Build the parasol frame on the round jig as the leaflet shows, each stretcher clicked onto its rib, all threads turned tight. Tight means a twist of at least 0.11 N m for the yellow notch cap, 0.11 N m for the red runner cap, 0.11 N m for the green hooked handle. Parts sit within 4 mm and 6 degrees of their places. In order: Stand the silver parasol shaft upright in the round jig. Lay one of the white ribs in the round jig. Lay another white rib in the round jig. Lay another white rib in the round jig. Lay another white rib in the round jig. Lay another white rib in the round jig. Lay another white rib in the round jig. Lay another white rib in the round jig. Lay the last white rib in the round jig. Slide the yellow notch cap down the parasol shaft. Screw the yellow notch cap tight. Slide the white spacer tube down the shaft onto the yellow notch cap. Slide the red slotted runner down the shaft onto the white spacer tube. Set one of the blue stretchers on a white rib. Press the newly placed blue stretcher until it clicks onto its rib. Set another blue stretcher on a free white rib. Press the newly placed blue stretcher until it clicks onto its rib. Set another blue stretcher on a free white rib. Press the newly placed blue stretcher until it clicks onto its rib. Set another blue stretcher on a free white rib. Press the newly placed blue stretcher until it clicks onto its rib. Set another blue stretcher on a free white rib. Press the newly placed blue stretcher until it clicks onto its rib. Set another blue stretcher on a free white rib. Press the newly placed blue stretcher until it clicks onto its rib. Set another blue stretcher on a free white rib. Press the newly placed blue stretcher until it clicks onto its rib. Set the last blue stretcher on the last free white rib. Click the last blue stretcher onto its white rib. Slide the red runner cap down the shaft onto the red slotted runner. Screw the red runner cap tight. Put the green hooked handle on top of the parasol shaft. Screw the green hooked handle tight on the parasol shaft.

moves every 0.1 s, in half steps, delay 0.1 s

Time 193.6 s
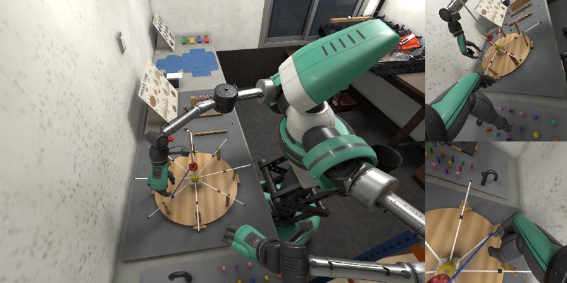C547 R457672351515596524475527407015t515526624i515567625m506544574r491540566l479539560e510621425 L523664297500600500568500427096t515512623i521394624m504394625r488393622l472396602e620610273

hold
hold
R502504499
R503508501
R501512502
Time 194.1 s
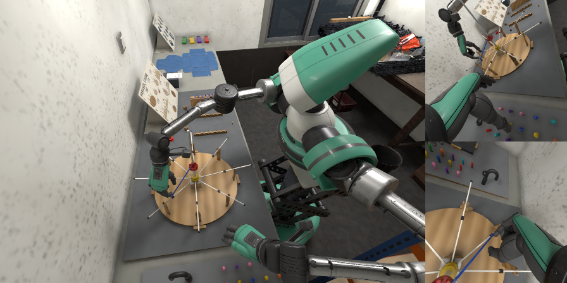C547 R457672351515596524475527407015t515526624i515567625m506544574r491540566l479539560e510621424 L523664297500600500568500427096t515512623i521394624m504394625r488393622l472396602e620610273

R498516501
R500516500
R501516502
Ri499504501
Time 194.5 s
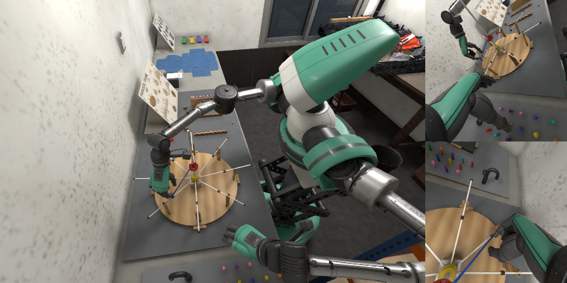C547 R457674351515596524475527407014t515526624i516565624m506544574r491540566l479539560e510622424 L523664297500600500568500427096t515512623i521394624m504394625r488393622l472396602e620610273

hold
R500500504i499506502
R501492504
R501486502i499506501
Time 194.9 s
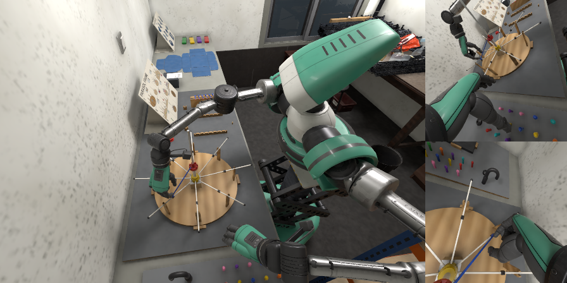C547 R457674352515596524475527407014t515526624i515566625m506544574r491540566l479539560e510622424 L523664297500600500568500427096t515512623i521394624m504394625r488393622l472396602e620610273

R502482499
Ri500499500
R502494499i500498500
hold
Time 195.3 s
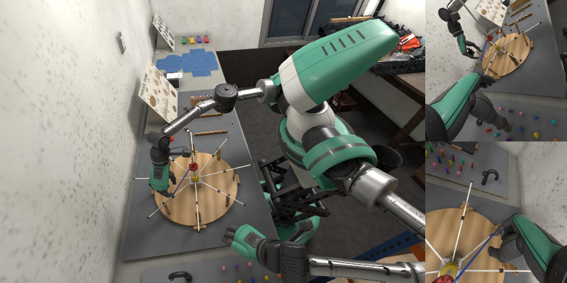C547 R458672352515596524475527407016t515526624i515570626m506544574r491540566l479539560e510621424 L523664297500600500568500427096t515512623i521394624m504394625r488393622l472396602e620610273

hold
R492484507t500503500i500495499
R482468520500502500500t500505500i500492500
R468452544501502497500t500505500
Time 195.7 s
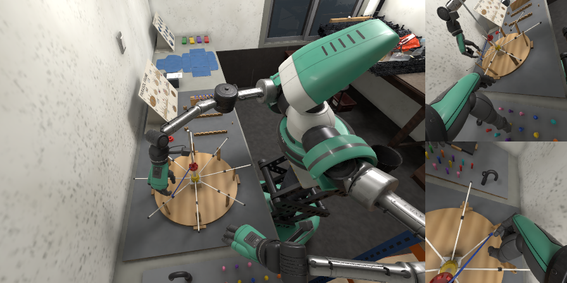C547 R456670353515596524475527407013t515527624i515566626m506544574r491540566l479539560e510620424 L523664297500600500568500427096t515512623i521394624m504394625r488393622l472396602e620610273

R459448571501504497500t500505500i501495500
R463454598500508496500t500502500i501496499
R472464616500514496500t500504499i501495498m500500498r499500498l500501498
R480474626500522494500t500501500i500501500m500500501r499500500l500501500
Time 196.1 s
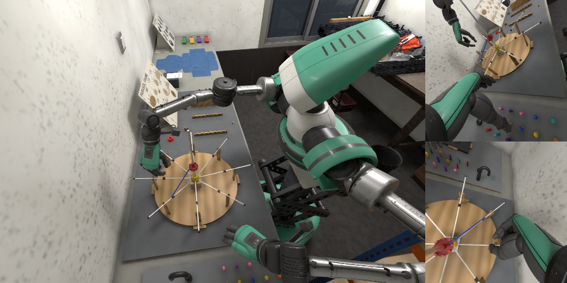C547 R449660369519595524471528408005t515532624i516559625m506544574r491540566l479539560e509617430 L523664297500600500568500427096t515512623i521394624m504394625r488393622l472396602e620610273

R489482628500526494500t500501500i499502500m500500501r500500501e492486623
R496490630501528491500l500500501e505488620
R500494629499528492500i500501500e514494615
R503500630499528492500e523504611
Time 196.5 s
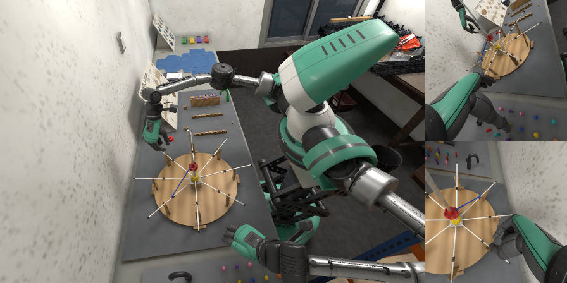C547 R447656396527594519456530415004t515533624i516560625m507544574r490540566l479539560e507614457 L523664297500600500568500427096t515512623i521394624m504394625r488393622l472396602e620610273

R503502632500528494500e532504606
R505504631498528494500e538506599
R509506629496528495500e542508593
R511510629497528499500e552512591
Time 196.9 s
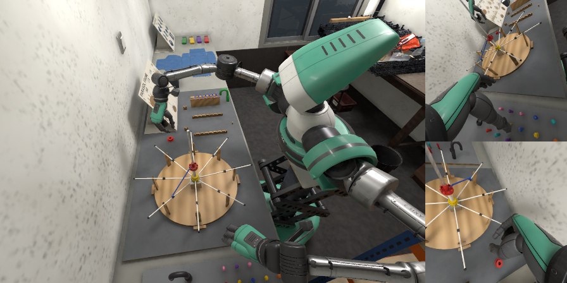C547 R449657424534594511440530426004t515533624i516560625m507544574r490540566l479539560e514615480 L523664297500600500568500427096t515512623i521394624m504394625r488393622l472396602e620610273

R513512630496528501500e557516587
R513512630497526503500e562514579
R515514629498526507500e569516574
R518516626498524511500e573514568
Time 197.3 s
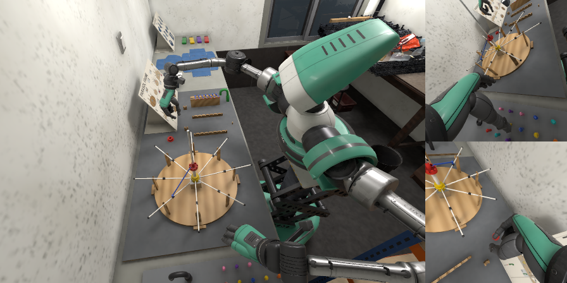C547 R451660451533594501426527439004t515533624i516560625m507544574r490540566l479539560e526618499 L523664297500600500568500427096t515512623i521394624m504394625r488393622l472396602e620610273

R519520628499524513500e580522564
R518518626499524515500
R521526627502524516500
R522526624503526518500
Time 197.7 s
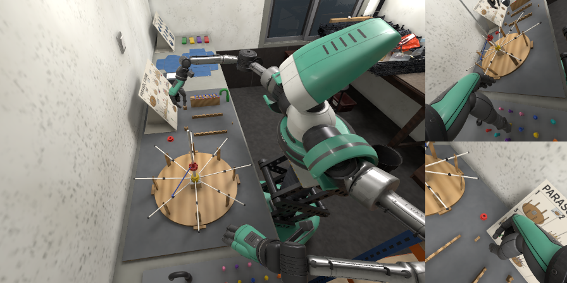C547 R455664478522597495413518453004t515533624i516560625m507544574r490540566l479539560e543622513 L523664297500600500568500427096t515512623i521394624m504394625r488393622l472396602e620610273

R524528624503526520500
R523530622503526520500
R522534620505524519500
R522540618507524519500e563516512
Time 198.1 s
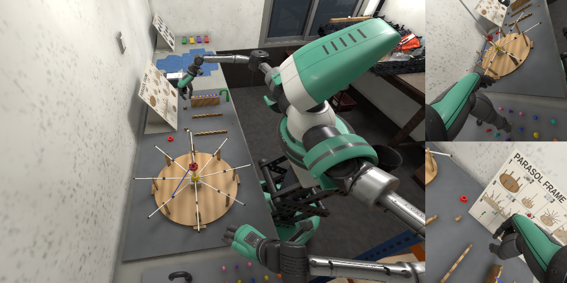C547 R460671504507600494404505472004t515533624i516560625m507544574r490540566l479539560e560626520 L523664297500600500568500427096t515512623i521394624m504394625r488393622l472396602e620610273

R524544617508522516500e553516510
R522552614506516510500e536514505
R519554606504510509500e520510501 Le499502498
R518554587
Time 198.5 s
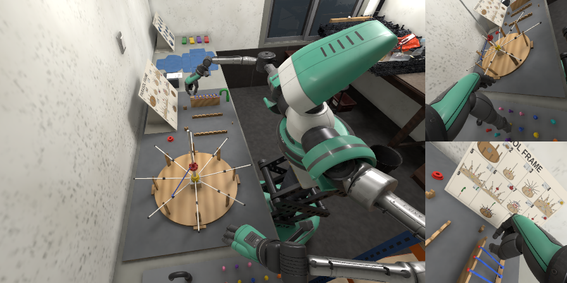C547 R464681529496600498401496485004t515533624i516560625m507544574r490540566l479539560e571629522 L523664297500600500568500427096t515512623i521394624m504394625r488393622l472396602e620611273

R514542563501502504500
R508528533
R502508510
R498500501
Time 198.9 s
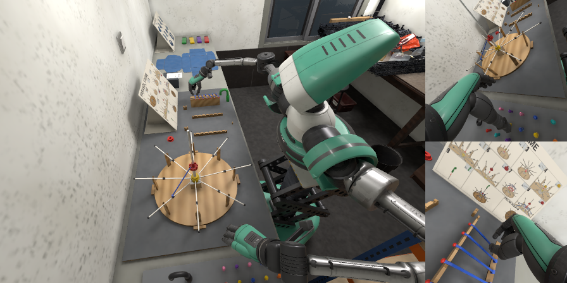C547 R466689541494600499401494486004t515533624i516560625m507544574r490540566l479539560e571630522 L523664297500600500568500427096t515512623i521394624m504394625r488393622l472396602e620611273

hold
hold
R502506499
R502514499502500499500
R502518499
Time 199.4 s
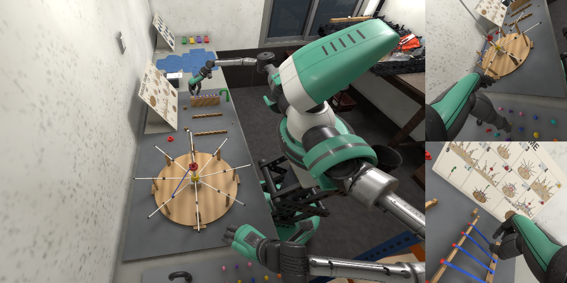C547 R466689541494600499401494486004t515533624i516560625m507544574r490540566l479539560e571630522 L523664297500600500568500427096t515512623i521394624m504394625r488393622l472396602e620611273

R499520498
R500518500
R500512500t500503500i500499500
R500506500t500505500i500497500
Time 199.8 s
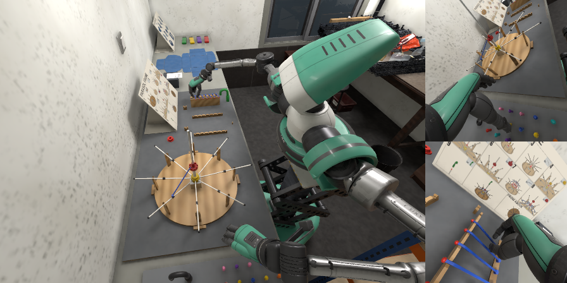C547 R466693540495600500401495486004t515533624i516560625m507544574r490540566l479539560e571630522 L523664297500600500568500427096t515512623i521394624m504394625r488393622l472396602e620611273

Ri500496500
Rt500505500i500496500
Rt500504500i501496500
Rt500504500i501496500
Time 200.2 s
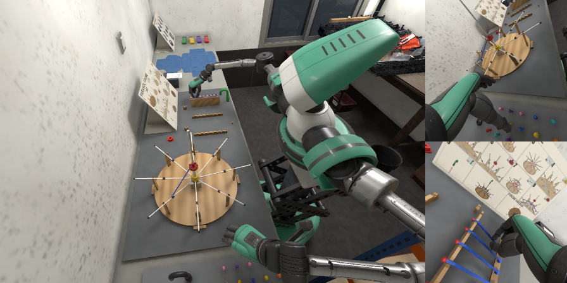C547 R466694540494600500401494486000t515538624i516557625m507544574r490540566l479539560e570630522 L523664297500600500568500427096t515512623i521394624m504394625r488393622l472396602e620611273

Rt500501500i500499500
Rt500505498i500496498m500500498r500500498l500500498
R500498500m500500497r500500497
R499488498t501506498i501495498m500500497l500500497
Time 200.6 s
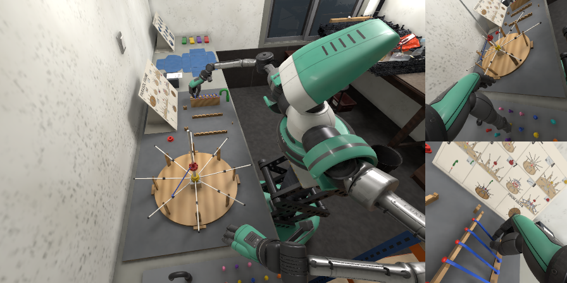C547 R466694540494600500401494486000t515540625i516555626m507544574r490540566l479539559e570630522 L523664297500600500568500427096t515512623i521394624m504394625r488393622l472396602e620611273

R499472492500498500500i501495499m500500497r500500497
R497452471500492500500m500500497l500501498
R496440446498486501500t500505499r500501498
R494434417498478501500
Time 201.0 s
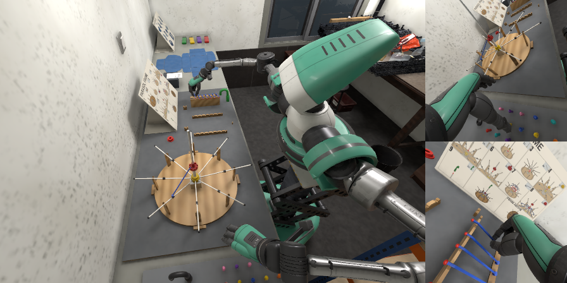C547 R466689538494600500401494484000t515541624i516555626m507544570r490540562l478540556e572630522 L523664297500600500568500427096t515512623i521394624m504394625r488393622l472396602e620611273

R493436393498468501500
R490444380497464499500
R490454373496462500500
R491464371496460500500
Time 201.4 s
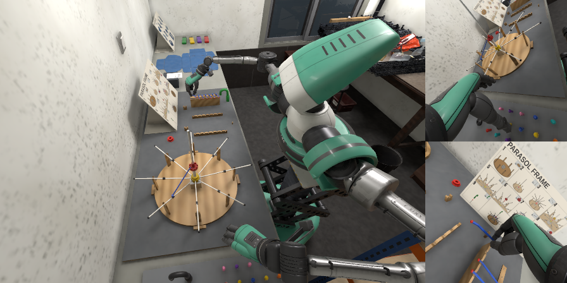C547 R464676517494600498407494464000t515540625i516555626m507544569r490541561l478540556e572629522 L523664297500600500568500427096t515512623i521394624m504394625r488393622l472396602e620611273

R493468370496460500500
R492472368496462500500
R492476368496462500500
R492480368497462499500
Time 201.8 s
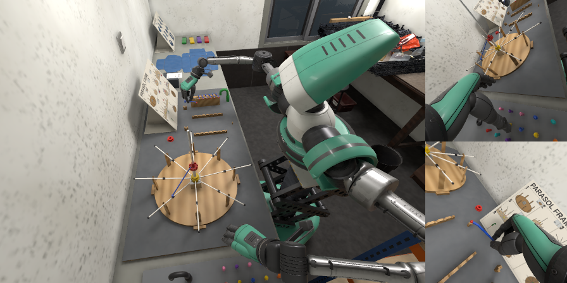C547 R463669489495600494421493439000t515541625i516555626m507544569r490541561l478540556e565627521 L523664297500600500568500427096t515512623i521394624m504394625r488393622l472396602e620611273

R491484366497462499500
R491486366497462499500e428482474
R491488366497462499500e425474467
R490486369497462499500
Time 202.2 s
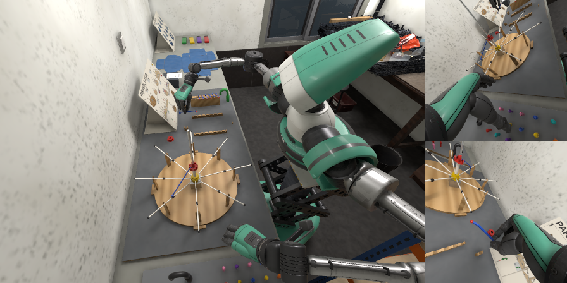C547 R461665460499600492441493419000t515541625i516555626m507544569r490541561l478540556e551625517 L523664297500600500568500427096t515512623i521394624m504394625r488393622l472396602e620610273

R492492368499462496500t502505498m500500499l501500499
R491494366499462496500
R491496364499462498500
R491498364499462498500e418492414
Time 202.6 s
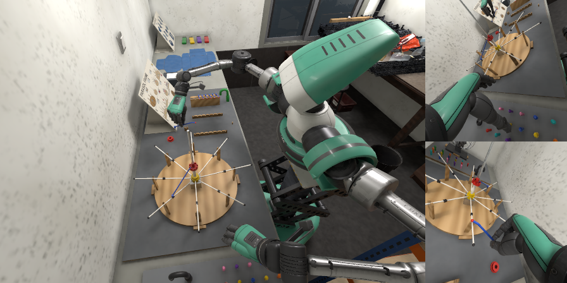C547 R459663432503600492466493406000t516541624i516555626m507544568r490541561l479540555e532621505 L523664297500600500568500427096t515512623i521394624m504394625r488393622l472396602e620611273

R493500364499462498500e422490402
R493504365501464497500e427494389
R491508366502464499500e436504377
R491512366500470500500e449508374
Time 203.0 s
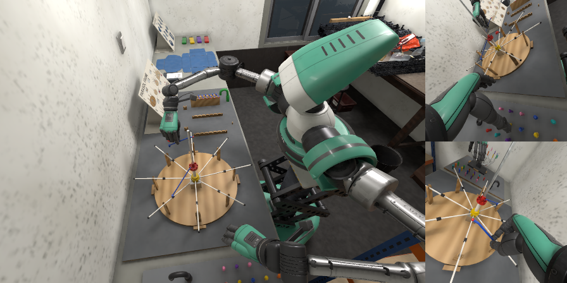C547 R457663403507600494494494400000t516540624i516555626m507544568r491541561l479540555e515620484 L523664297500600500568500427096t515512623i521394624m504394625r488393622l472396602e620611273

R491518371500480500500
R493518391500490500500
R494516419
R498510456
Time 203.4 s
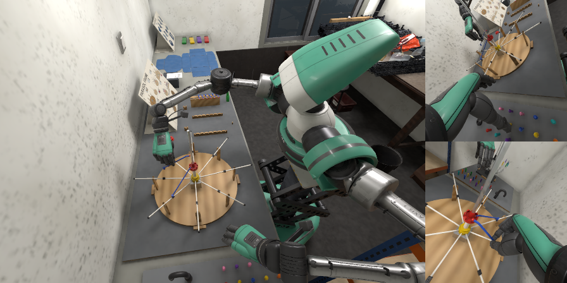C547 R455667376510599496510495401000t516541624i516555626m507544568r491541561l479540555e506622458 L523664297500600500568500427096t515512623i521394624m504394625r488393622l472396602e620611273

hold
hold
hold
hold
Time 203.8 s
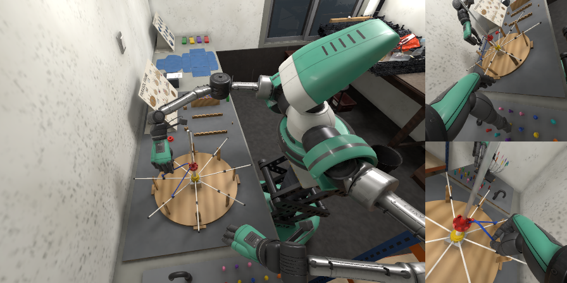C547 R455668371509599496510495401000t516540624i516555626m507544568r491541561l479540555e506623453 L523664297500600500568500427096t515512623i521394624m504394625r488393622l472396602e620611273

hold
R501502502499498503500
R501504504498496507500
R503508503497496508500
R505510502497496508500
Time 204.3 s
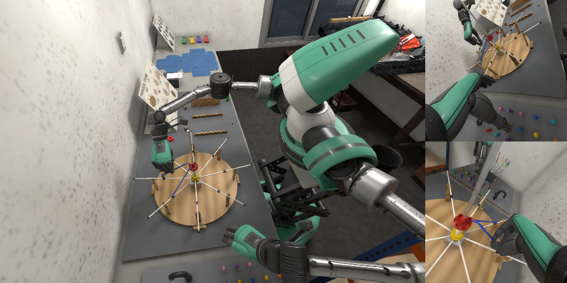C547 R455669371507600495512494401000t516540624i516555626m507544568r491541561l479540555e506623454 L523664297500600500568500427096t515512623i521394624m504394625r488393622l472396602e620611273

R505512502498498507500
R503512503498500507500
R503510501e502496510
R502506499499502503500
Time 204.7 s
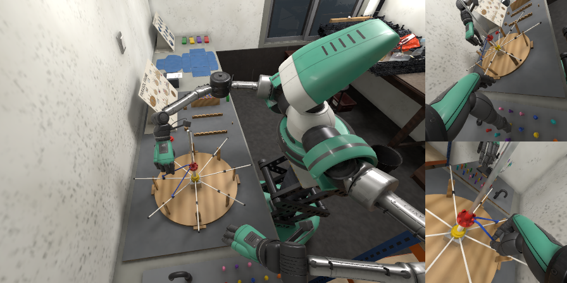C547 R455671371501600494513493401000t516540624i516555626m507544568r491541561l479540555e506625457 L523664297500600500568500427096t515512623i521394624m504394625r488393622l472396602e620611273

R500502500
R500502500501502502500t500503499i500496499
Rt500501500i500499500
R501500497t500499500i500501500
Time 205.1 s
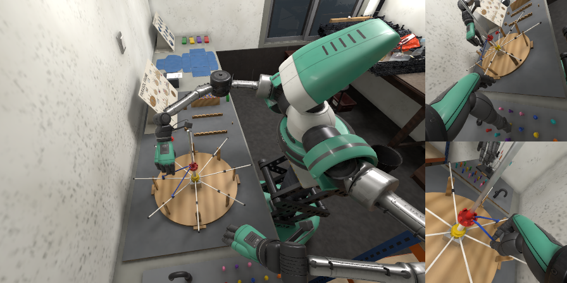C547 R455672371500600493512493401000t516540624i516555626m507544568r491541561l479540555e506624458 L523664297500600500568500427096t515512623i521394624m504394625r488393622l472396602e620610273

Rt500499500i500501500
Rt500498500i500502500
Rt500498500i500503500
Rt500495500i499505500m500500501r500500501l500500501
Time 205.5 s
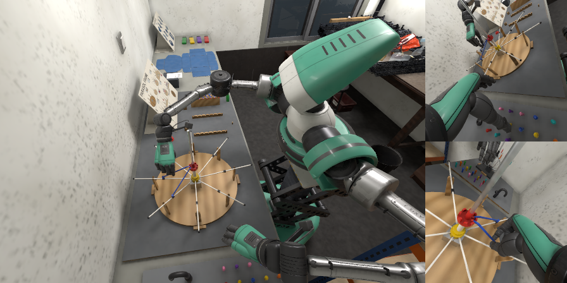C547 R455672371500600493512494401000t515538625i516557626m507544568r491541561l479540555e506624458 L523664297500600500568500427096t515512623i521394624m504394625r488393622l472396602e620610273

Rt500495500i499503500m500500502r500500502l500500502
hold
Rm500500502r500500502l500500502
Rm500500502r499500502
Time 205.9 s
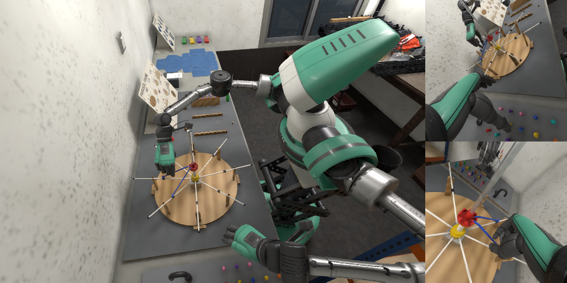C547 R455672371500600493512494401004t515533625i515560626m507544570r491541563l479540557e506624458 L523664297500600500568500427096t515512623i521394624m504394625r488393622l472396602e620610273

Rm500500502l500500502
R500498500m500500502r500500502l500499501
R498492501m499500502
R498482501499502498500t500498500i500502500r500499501l500499501
R495472498500510496500t500493500i500507500m500500502
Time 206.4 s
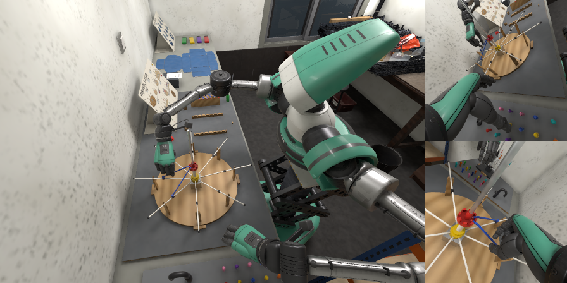C547 R455671371500600493512494401004t515533625i515560626m506544573r490541565l478539559e506623458 L523664297500600500568500427096t515512623i521394624m504394625r488393622l472396602e620610273

R489466494503522492500
R483464494506536487500l501500500
R476466499509550484500
R471476507511560483500e503460492
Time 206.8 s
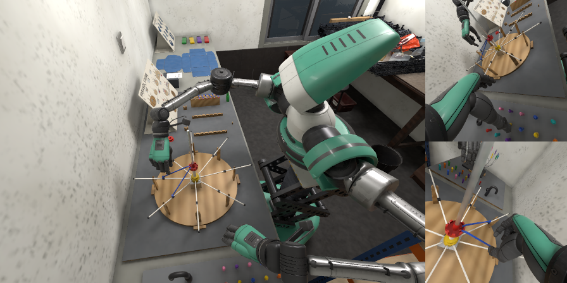C547 R453664370506600496491496400014t515527625i516567626m506544575r490540566l479539559e506620457 L523664297500600500568500427096t515512623i521394624m504394625r488393622l472396602e620610273

R471488513515564483500e505458490
R473504514522564485500e504464477
R478520510528560485500e506470459
R487530501530558484500
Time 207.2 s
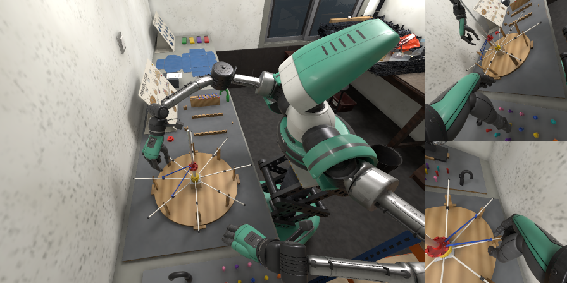C547 R447663373519598503448513415014t515526624i516567626m506544575r490540566l479539559e507612454 L523664297500600500568500427096t515512623i521394624m504394625r488393622l472396602e620611273

R495534493530554484500
R500532489525542486500
R502526489517530489500
R502516493510516492500
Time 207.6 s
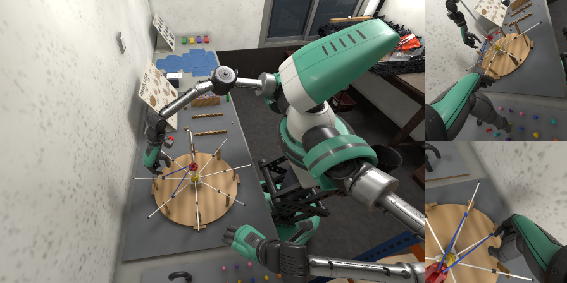C547 R447670372533594513426534442014t515526624i516567626m506544575r490540566l479539559e508610441 L523664297500600500568500427096t515512623i521394624m504394625r488393622l472396602e620611273

hold
R503500501
hold
hold
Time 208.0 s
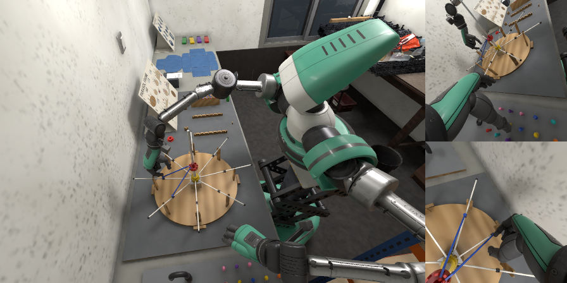C547 R447671372536592514424538447014t515526624i516567626m506544575r490540566l479539559e508612436 L523664297500600500568500427096t515512623i521394624m504394625r488393622l472396602e620611273

R500504500
R500508500
R498512501
R498516501
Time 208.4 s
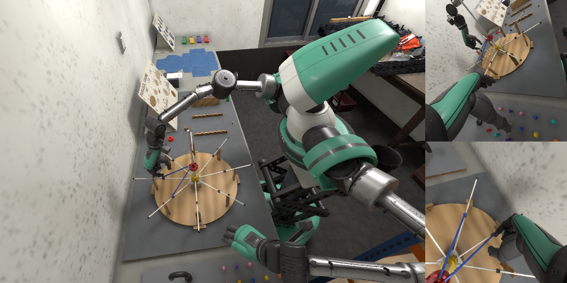C547 R447673372536592514424537447014t515526624i516567626m506544575r490540566l479539559e508612437 L523664297500600500568500427096t515512623i521394624m504394625r488393622l472396602e620611273

R501516502
R501516502i499503500
hold
R501510502502500499500i498507501
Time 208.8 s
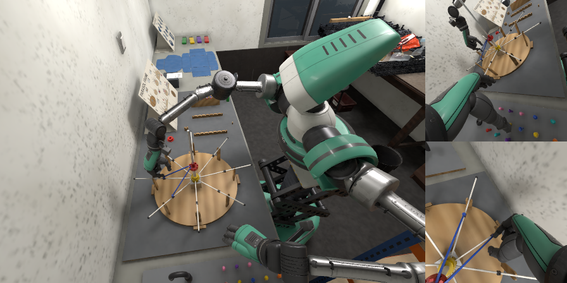C547 R446674371535593513424537446012t515526624i516563624m506544575r490540566l479539559e508613437 L523664297500600500568500427096t515512623i521394624m504394625r488393622l472396602e620610273

R503500503i498508502
R503490503i498510502
R501484502i498510502
R500482500
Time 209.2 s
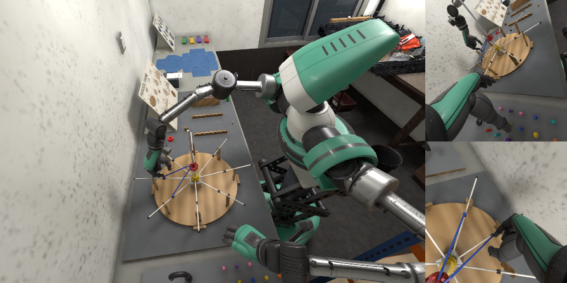C547 R447673372535592514424537447015t515526625i515569626m507544575r490540566l479539559e508613437 L523664297500600500568500427096t515512623i521394624m504394625r488393622l472396602e620611273

Ri500500499
Ri501496499
R500498500
hold
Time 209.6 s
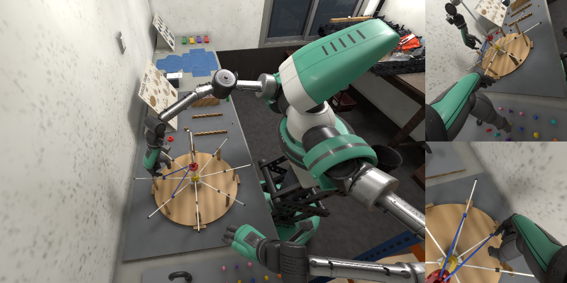C547 R447671372535592514424537447016t515526624i515570625m507544575r490540566l479539559e508612437 L523664297500600500568500427096t515512623i521394624m504394625r488393622l472396602e620611273

Ri500499500
Ri500499500
R502502499
R503506501e501496502
R503512501e501498504
R503514501e499502503
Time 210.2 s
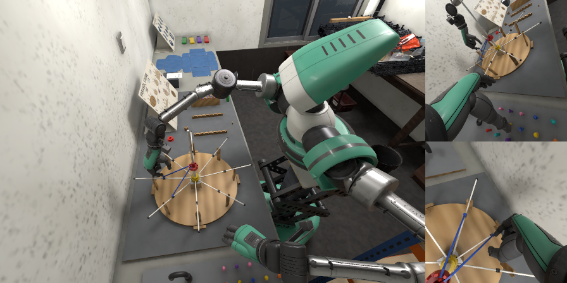C547 R447672372535592514424537447015t515526625i515568625m507544575r490540566l479539559e508612437 L523664297500600500568500427096t515512623i521394624m504394625r488393622l472396602e620611273

R503516501e499504503
R501516502
R501520504
R501524504
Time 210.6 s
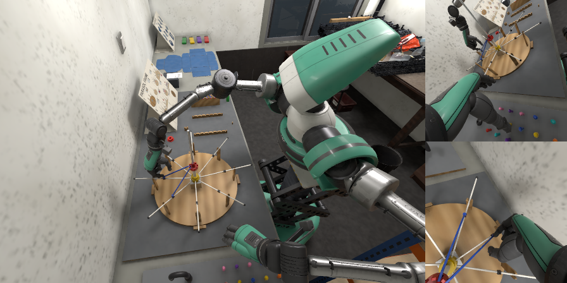C547 R447674371535593513424536447014t515526625i516566624m507544575r490540566l479539559e508612437 L523664297500600500568500427096t515512623i521394624m504394625r488393622l472396602e620610273

R502524506i499503501
R505522507
R507516506i499506502
R507508506503500497500i498507503
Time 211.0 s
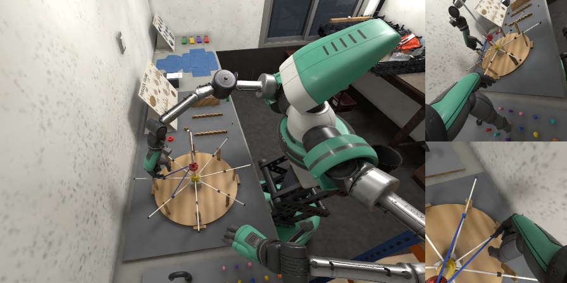C547 R446675371534593513423535446013t515526625i516564624m507544575r490540566l479539559e508613437 L523664297500600500568500427096t515512623i521394624m504394625r488393622l472396602e620610273

R506500504i498508503
R504492505i498508502
R501488504
R501484502
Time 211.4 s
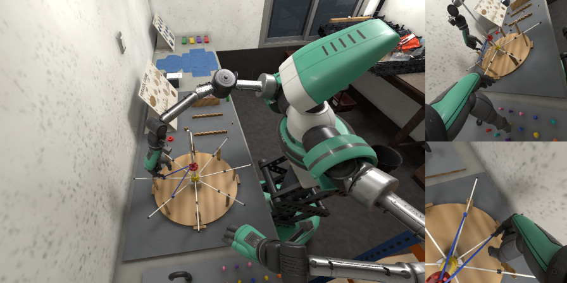C547 R447673372535593513424537447016t515526625i514570626m507544575r490540566l479539559e508612438 L523664297500600500568500427096t515512623i521394624m504394625r488393622l472396602e620611273

Ri501499499
Ri501496499
R500498500
hold
